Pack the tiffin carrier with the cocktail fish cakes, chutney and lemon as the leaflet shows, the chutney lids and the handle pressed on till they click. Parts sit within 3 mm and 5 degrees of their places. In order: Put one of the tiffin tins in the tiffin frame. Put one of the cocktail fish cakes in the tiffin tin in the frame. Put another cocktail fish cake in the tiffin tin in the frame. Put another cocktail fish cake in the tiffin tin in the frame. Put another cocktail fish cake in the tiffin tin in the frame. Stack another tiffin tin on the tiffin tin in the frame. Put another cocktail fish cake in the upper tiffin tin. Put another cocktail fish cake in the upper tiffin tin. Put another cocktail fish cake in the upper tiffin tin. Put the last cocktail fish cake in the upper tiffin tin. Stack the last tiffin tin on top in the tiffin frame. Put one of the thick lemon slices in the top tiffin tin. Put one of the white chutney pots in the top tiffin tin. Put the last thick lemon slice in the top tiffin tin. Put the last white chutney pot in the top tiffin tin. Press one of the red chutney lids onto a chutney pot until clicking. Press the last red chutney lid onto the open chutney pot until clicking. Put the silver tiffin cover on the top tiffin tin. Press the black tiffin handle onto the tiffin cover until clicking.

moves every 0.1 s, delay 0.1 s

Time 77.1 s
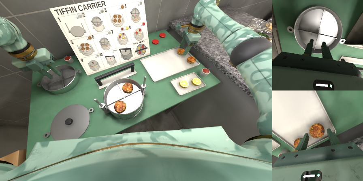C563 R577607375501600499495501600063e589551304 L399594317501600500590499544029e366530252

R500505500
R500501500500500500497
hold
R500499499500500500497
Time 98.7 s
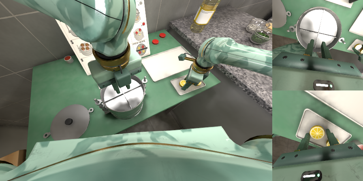C563 R566609312500600499545501589055e626548273 L488569284500600500588500547026e419493287

R500499500500500500497
hold
R500499499501500500497
hold
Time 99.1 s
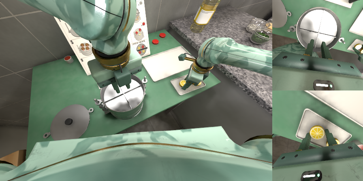C563 R566609312500600499546501589049e626548273 L488569284500600500588500547026e419493287

R500500500500500500497
hold
R499497499 L498499500500500500534e497503501
R496485498 L486495500501500501500e486501496
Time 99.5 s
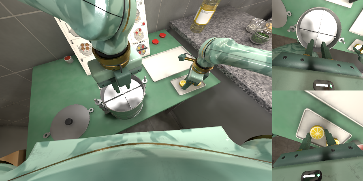C563 R566609312500600499546501589046e627548273 L488569284500600500588500547026e419493287

R491472495500499500500 L472492501503500501500
R479464490500498500500 L460494502503501501500
R469462487500497500500 L452498504503501502500
R464464485500497500500 L449502508503501502500
